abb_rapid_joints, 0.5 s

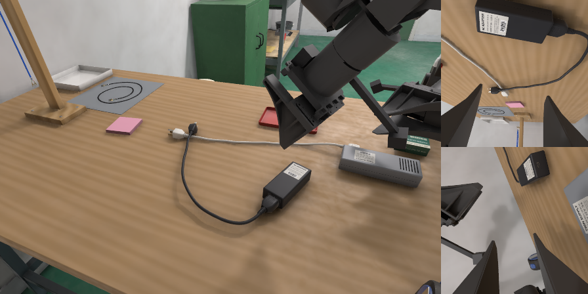R joints 78 -14 158 -36 113 -81, 237 19 122, 56 77 -29, -20 -22 -96, 42. L joints 28 -5 109 41 97 4, 378 148 143, 56 -16 -81, 35 93 5, 71. Camera 353 539 396, 32 -74 -59, -93 -37 -4
T_ROB_R: MoveAbsJ [77.8,-13.7,158.1,-35.8,112.8,-80.6], vmax, fine, tool0;
T_ROB_R: g_MoveTo 42.5;
T_ROB_L: MoveAbsJ [28.4,-5.3,109.2,41.0,97.0,4.4], vmax, fine, tool0;
T_ROB_L: g_MoveTo 70.7;

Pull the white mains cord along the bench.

Stop;
